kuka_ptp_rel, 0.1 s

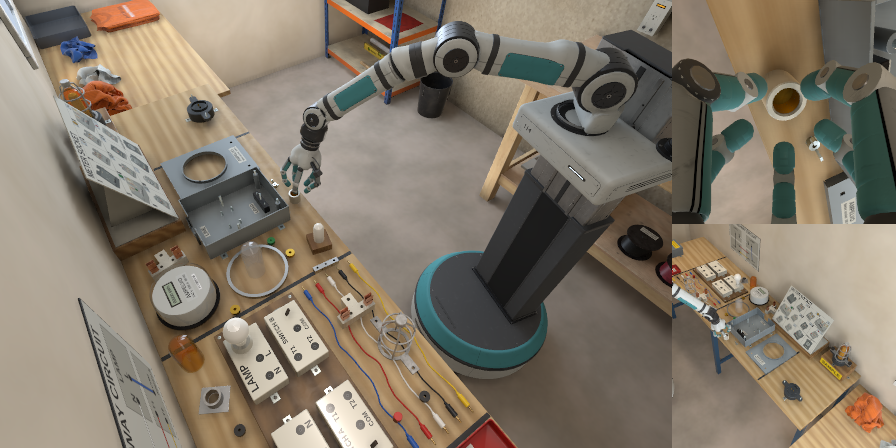R joints 30 76 53 21 38 8, 740 -331 953, 32 6 -94, 57 -81 14, 49, tips 0 -33 146, 31 -10 147, 19 26 147, -19 26 147, -31 -10 147. Torso joints 904. Base. Camera 954 562 1889, -23 -58 -78, -93 36 0

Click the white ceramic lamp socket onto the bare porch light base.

PTP_REL {A1 0.21, A2 0.09, A3 -0.04, A4 0.79, A5 -0.11, A6 -0.12}
GRIP(48.5)
